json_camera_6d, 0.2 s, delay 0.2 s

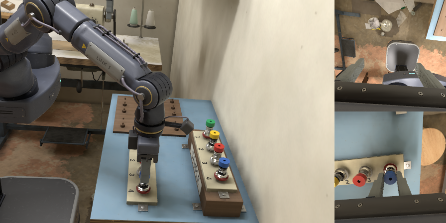R -55 151 861, -10 88 46, 5 46 -88, 26. L -235 -403 1440, -11 88 46, 9 47 -88, 110. Base. Camera 1451, 11 -88 -46
{"right": {"position": [-0.055, 0.151, 0.861], "rotation": [0.993, 0.071, 0.090, 0.047, 0.464, -0.884], "gripper": 0.026}, "left": {"position": [-0.235, -0.403, 1.440], "rotation": [0.990, 0.056, 0.126, 0.086, 0.467, -0.880], "gripper": 0.110}, "base": [0.000, 0.000, 0.000]}

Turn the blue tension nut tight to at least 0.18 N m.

{"right": {"position": [-0.054, 0.151, 0.861], "rotation": [0.685, 0.398, -0.610, -0.721, 0.249, -0.647], "gripper": 0.016}, "left": {"position": [-0.235, -0.403, 1.440], "rotation": [0.991, 0.055, 0.126, 0.086, 0.467, -0.880], "gripper": 0.110}, "base": [0.000, 0.000, 0.000]}
